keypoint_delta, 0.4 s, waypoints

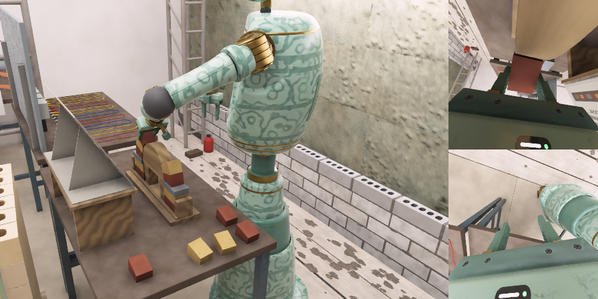R -52 619 1766, 1 100 -1, 89 -1 -45, 59. L -295 580 1415, -36 75 55, -84 0 -55, 50. Base. Camera 800, 1 41 91, 100 -2 0

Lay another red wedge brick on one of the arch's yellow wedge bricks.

R500500500 L500504500488500493513500509 B500500500
